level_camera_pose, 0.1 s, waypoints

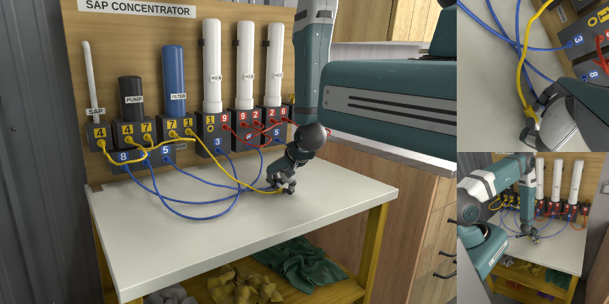R 166 405 828, 23 96 16, -65 3 76, 2, tips 18 34 106, 19 58 107, 6 43 69. Camera 404, 0 32 95, 100 -1 0
R541601457523596516435503576002t500500500i500500500m500500500

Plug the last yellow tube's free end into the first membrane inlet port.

R541601458531585543416503554000t500504498i501496498m500500495
